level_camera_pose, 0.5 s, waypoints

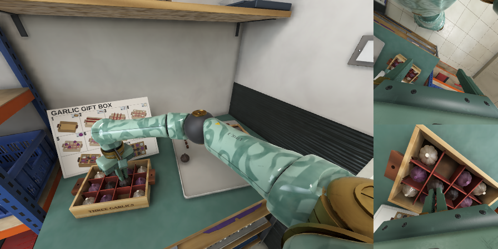R -245 460 364, 1 100 0, -58 0 -81, 6. L -260 116 -23, 0 100 0, -76 0 -65, 110. Base. Head -40 32. Camera 533, 0 53 85, 100 0 0
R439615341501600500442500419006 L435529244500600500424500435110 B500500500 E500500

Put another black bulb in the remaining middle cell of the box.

R439620341501600500442500419000
